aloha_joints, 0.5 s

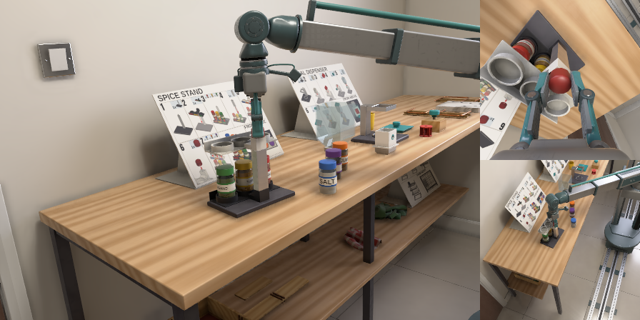R joints 38 101 204 203 0 -101 10, 723 -521 193, 0 0 -100, 75 67 0, 30. Torso joints 623. Base. Camera 1442 120 391, -69 -67 -27, -68 73 -7
[0.660, 1.765, 0.204, 0.203, 0.004, -1.764, 0.182, 0.31, 0.623, 0.000, 0.000, 0.000]

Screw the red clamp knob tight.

[0.659, 1.764, 0.203, 0.203, 0.001, -1.759, 1.350, 0.21, 0.623, 0.000, 0.000, 0.000]
